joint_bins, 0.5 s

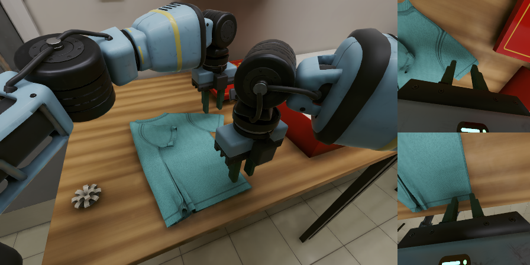R joints 134 12 -89 96 -79 92 -138, 468 9 44, 0 0 -100, 67 -75 0, 27. L joints 135 8 -100 43 104 -92 76, 682 123 47, 0 -1 -100, 67 -74 1, 35. Torso joints 301. Base. Head 17 41. Camera 227 25 350, 72 22 -66, 30 -95 0

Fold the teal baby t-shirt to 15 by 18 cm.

123 129 125 131 123 124 130 64 123 132 128 138 125 134 134 82 128 128 128 128 128 128
